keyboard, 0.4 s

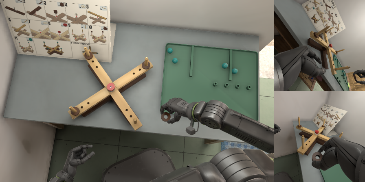R 102 965 151, -37 88 -29, -62 0 79, 16, tips 13 18 104, 12 57 105, 6 38 53, -9 36 47, -18 35 43. L -174 1023 33, 91 -1 41, 37 -41 -83, 8, tips 12 -25 105, 13 -54 106, 6 -37 62, -8 -33 55, -18 -33 50. Base. Camera 1130, 0 97 25, 100 0 0

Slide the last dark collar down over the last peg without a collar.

R> a68 r17 s4 q15 x15
